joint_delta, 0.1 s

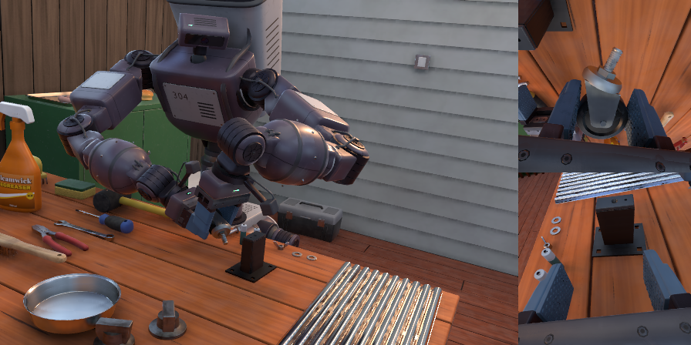R joints 95 11 -73 72 -80 19 -40, 604 339 71, -5 94 -34, 100 6 1, 76. L joints 61 69 -16 87 -92 100 99, 714 404 130, -4 -30 -95, 97 -25 4, 48. Torso joints 115. Camera 1469 878 474, -86 -44 -26, -48 87 9

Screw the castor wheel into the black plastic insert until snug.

R506433496415478445521500 L410516602492650480619487
